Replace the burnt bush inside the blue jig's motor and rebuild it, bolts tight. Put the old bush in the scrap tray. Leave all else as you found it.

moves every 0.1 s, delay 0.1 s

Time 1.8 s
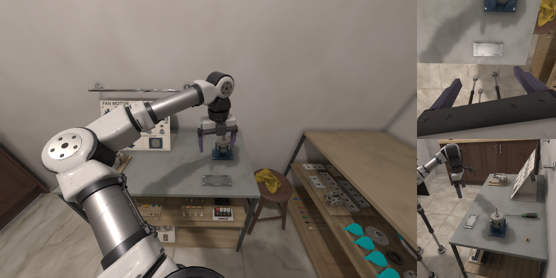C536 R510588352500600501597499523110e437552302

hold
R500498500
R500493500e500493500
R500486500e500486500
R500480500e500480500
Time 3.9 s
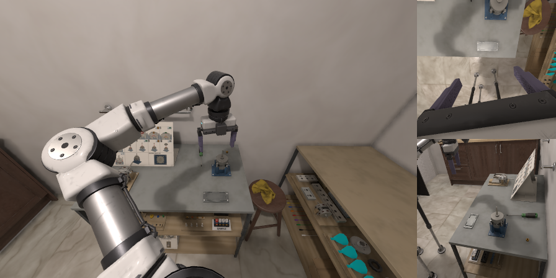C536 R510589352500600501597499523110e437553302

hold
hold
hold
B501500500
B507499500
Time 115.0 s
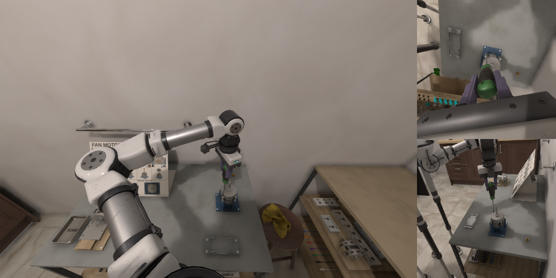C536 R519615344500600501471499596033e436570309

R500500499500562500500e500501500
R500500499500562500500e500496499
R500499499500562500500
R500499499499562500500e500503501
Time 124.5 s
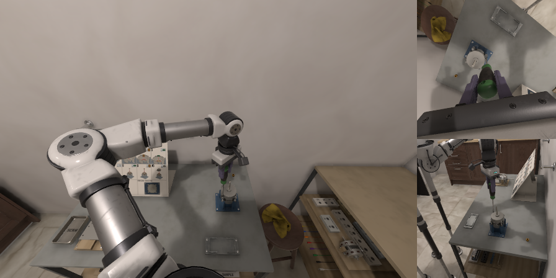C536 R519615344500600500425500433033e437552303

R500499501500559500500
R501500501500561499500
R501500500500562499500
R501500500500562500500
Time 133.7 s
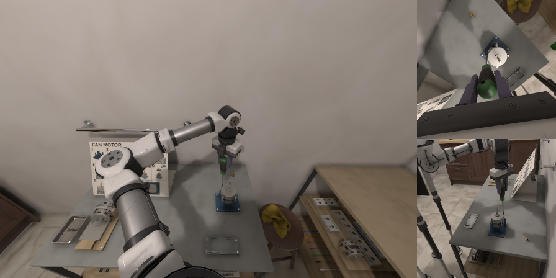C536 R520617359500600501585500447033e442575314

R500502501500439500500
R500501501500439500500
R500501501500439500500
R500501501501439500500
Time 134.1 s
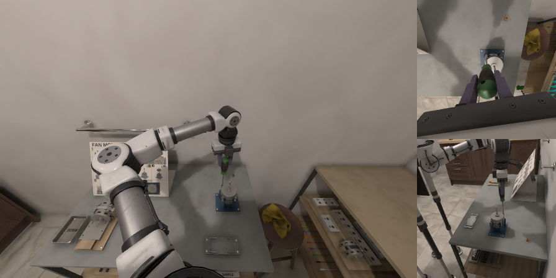C536 R520617359500600500595500531033e442570314

R500501501501440500500
R500501501501440500500
R500501501500440500500
R500501501500440500500
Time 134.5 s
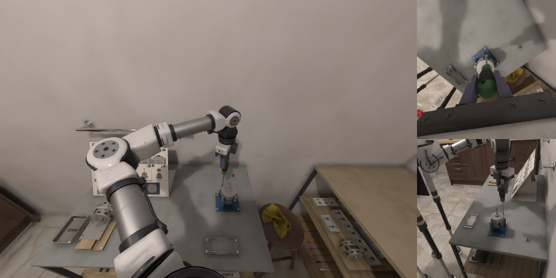C536 R520617359500600500537500593033e442565313

R500501501501439500500
R500501500501439500500
R500501501501440500500
R499501501500440500500
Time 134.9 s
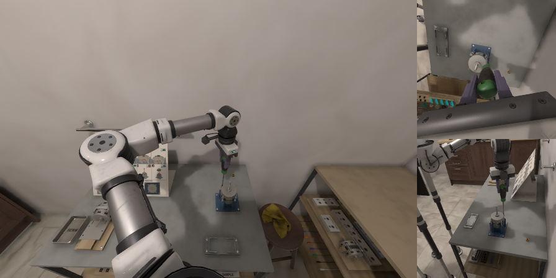C536 R520617359500600500452500588033e442559311

R499501501500440501500e501492498
R499501500501440501500e499502500
R499501500501440501500
R499501500500439500500e499502500
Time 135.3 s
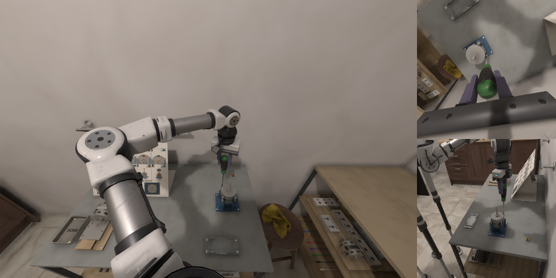C536 R520617359500600500402500521033e443556310

R500501500500439501500e499503501
R500501500500440501500
R500500500500444501500e499502500
R500497500500464500500
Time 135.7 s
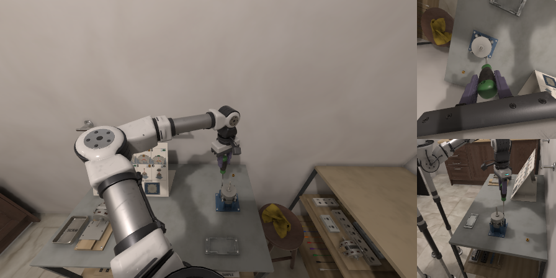C536 R519617359501600500421500438033e443555310

R500493500500490500500
R500493500501523500500
R500496500501548500500
R500499500500560500500e498519506
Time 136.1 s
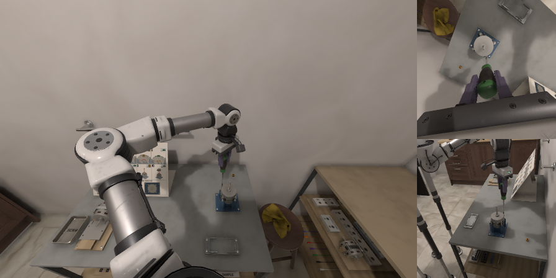C536 R519615359500600501420501440033e442557310

R500500501500561500500e500514505
R501501501500561500500
R501500500500562500500
R501500500500562500500
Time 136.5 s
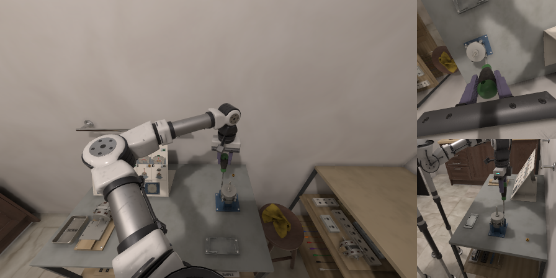C536 R519615359500600501403500524033e442562312

R500500500500562500500
R501500500500562500500
R501500500500562500500
R501500500500562500500
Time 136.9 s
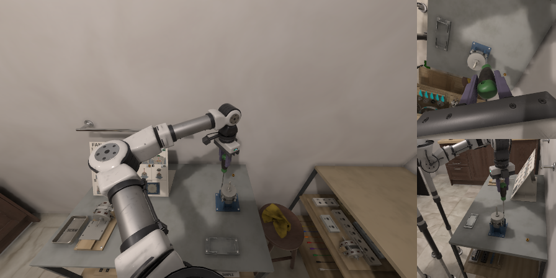C536 R520615359500600501458499591033e442568313

R500500499499562500500
R500500499499562500500
R500499500500562500500e500495499
R500500500500562500500
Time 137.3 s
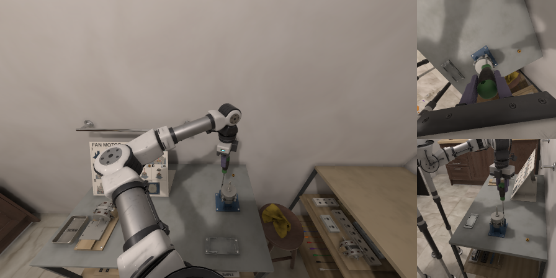C536 R520615359500600500545500589033e442572314

R500499499500562500500
R500500499500562499500
R499500499500562500500e499494498
R499500499500562500500e499489497
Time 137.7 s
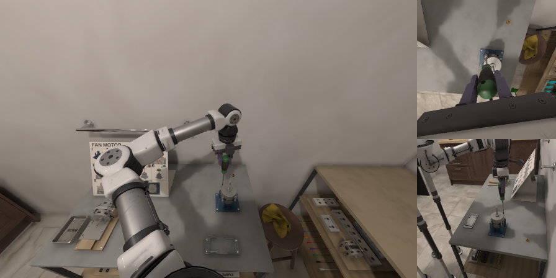C536 R520615359501600501598499520033e442573314

R500500499500562500500
R500502500500562500500
R500503500500558500500
R499504500500537500500
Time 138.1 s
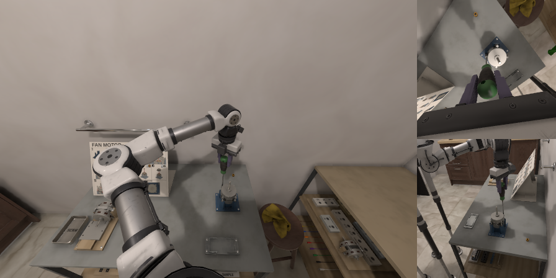C536 R520615359500600501583500445033e442572314

R500505500500514500500
hold
hold
hold
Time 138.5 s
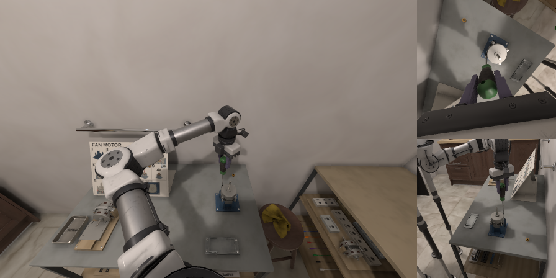C536 R520617359500600500561500421033e442575314

R500501500500475500500
R500501500500450500500
R501501501500439500500
R501501501500438500500
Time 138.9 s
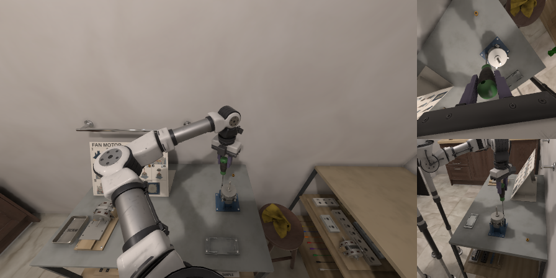C536 R520617359500600500590500456033e441573314

R501501501500438500500
R500501501501438500500
R500501501501438500500
R500501501501438500500
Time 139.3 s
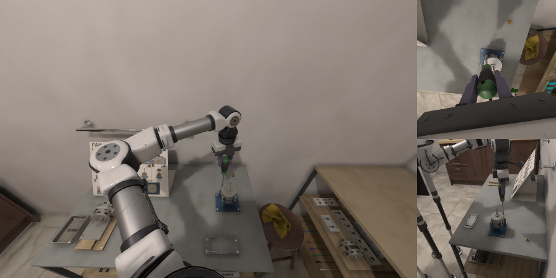C536 R520617359500600500591500543033e442568313

R500501501501438500500
R500501501501438500500
R500501501501438500500
R500501501501438500500
